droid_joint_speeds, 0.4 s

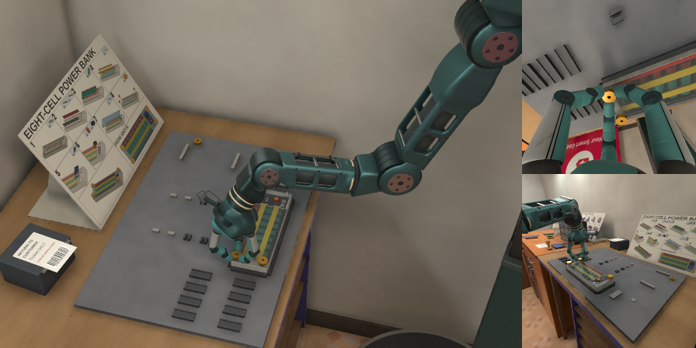R joints -32 16 86 12 -63 161, 455 263 57, 0 0 -100, -64 -77 0, 18, tips 0 -17 151, 15 9 152, -15 9 151. Torso joints 834. Base. Camera -82 1148 1267, 35 -64 -68, -88 -47 0

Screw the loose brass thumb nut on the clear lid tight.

[0.23, 0.29, -0.45, 0.99, -0.83, -2.01, 0.86, 0.000, -0.008, 0.002, 0.006, 0.006, 0.003, -0.006, 0.006, 0.002, 0.000, 0.000, 0.000, 0.000]
